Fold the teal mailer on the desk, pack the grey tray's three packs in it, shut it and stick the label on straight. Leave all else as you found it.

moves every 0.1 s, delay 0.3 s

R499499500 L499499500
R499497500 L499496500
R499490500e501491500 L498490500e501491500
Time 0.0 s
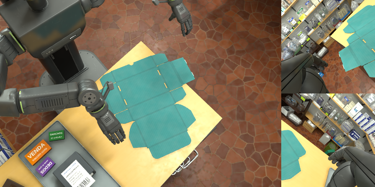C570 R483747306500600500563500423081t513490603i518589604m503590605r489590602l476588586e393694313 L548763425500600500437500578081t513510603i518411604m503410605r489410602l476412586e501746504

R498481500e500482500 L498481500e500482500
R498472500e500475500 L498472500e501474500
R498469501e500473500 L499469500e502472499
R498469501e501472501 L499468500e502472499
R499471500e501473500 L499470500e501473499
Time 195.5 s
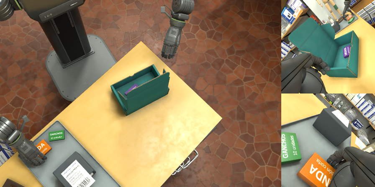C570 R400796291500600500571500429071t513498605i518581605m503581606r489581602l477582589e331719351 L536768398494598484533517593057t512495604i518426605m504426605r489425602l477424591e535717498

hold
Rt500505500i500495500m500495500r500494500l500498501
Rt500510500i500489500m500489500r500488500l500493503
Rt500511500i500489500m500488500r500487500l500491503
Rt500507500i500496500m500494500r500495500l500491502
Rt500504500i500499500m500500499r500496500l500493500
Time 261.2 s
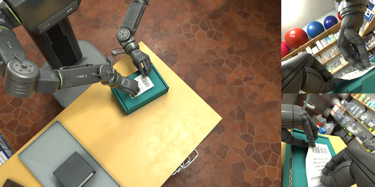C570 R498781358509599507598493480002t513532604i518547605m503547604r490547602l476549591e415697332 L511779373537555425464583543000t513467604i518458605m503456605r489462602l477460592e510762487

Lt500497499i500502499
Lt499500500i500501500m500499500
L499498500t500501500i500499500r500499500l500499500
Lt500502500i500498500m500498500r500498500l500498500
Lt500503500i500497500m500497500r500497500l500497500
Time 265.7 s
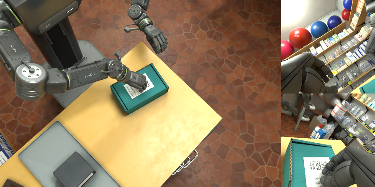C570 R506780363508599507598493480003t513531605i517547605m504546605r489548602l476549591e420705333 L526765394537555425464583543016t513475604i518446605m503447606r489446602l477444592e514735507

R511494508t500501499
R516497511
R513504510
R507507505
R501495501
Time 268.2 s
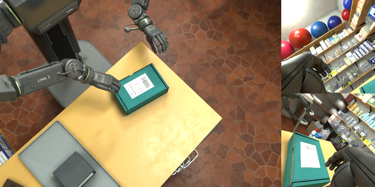C570 R473761352517599499598483487044t512511604i518567605m504568605r489568602l477570592e381695321 L526765394537555425464583543044t513489604i518432605m503432606r489432602l477431592e514735507

hold
hold
hold
hold
hold
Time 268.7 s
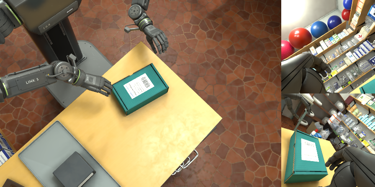C570 R468760350518598498598482488044t512511604i518567605m504568605r489568602l477570592e375695321 L526765394537555425464583543044t513489604i518432605m503432606r489432602l477431592e514735507

L498500501
hold
hold
hold
hold
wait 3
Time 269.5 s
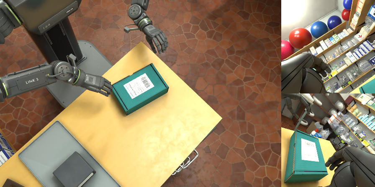C570 R468760350518598498598482488044t512511604i518567605m504568605r489568602l477570592e375695321 L525765394537555425464583543044t513489604i518432605m503432606r489432602l477431592e514735507

hold
hold
hold
hold
hold
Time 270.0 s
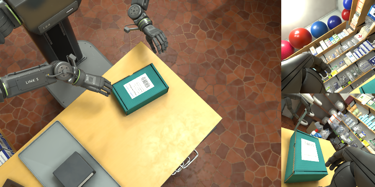C570 R468760350518598498598482488044t512511604i518567605m504568605r489568602l477570592e375695321 L525765394537555425464583543044t513489604i518432605m503432606r489432602l477431592e514735507

done
